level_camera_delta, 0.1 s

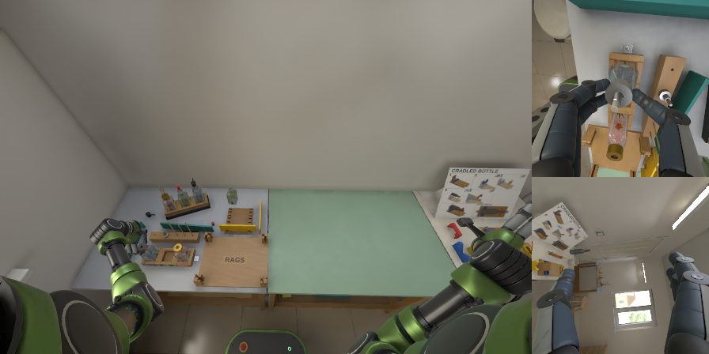R 634 461 263, 81 -4 59, -3 -100 -2, 126, tips 0 -75 146, 12 74 147, -12 74 147. L -560 900 377, 0 99 -11, 4 11 99, 27, tips 0 22 145, 12 -22 146, -12 -21 147. Base. Camera 1042, 0 75 66, 100 0 0

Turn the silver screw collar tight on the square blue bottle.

R500500500i500500500m500500500 L501500499500564500485t500484494i500513496m500514496 B500500500
